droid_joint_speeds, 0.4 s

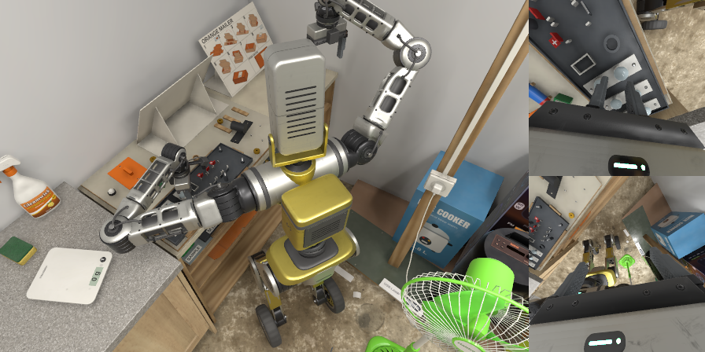R joints 164 43 -122 89 -39 115 -137, 316 -250 439, 0 0 -100, 0 -100 0, 110. L joints 55 83 -52 137 -90 95 -53, 293 299 90, 1 0 -100, -96 27 -1, 31. Torso joints 378. Base. Camera -504 320 1088, 58 -23 -78, -43 -90 -6

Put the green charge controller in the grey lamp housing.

[0.00, 0.00, 0.00, -0.01, 0.00, 0.01, 0.00, 0.00, 0.30, -0.31, -0.13, -0.79, -0.08, 0.21, 1.06, 0.72, -0.002, 0.000, 0.000, 0.000]
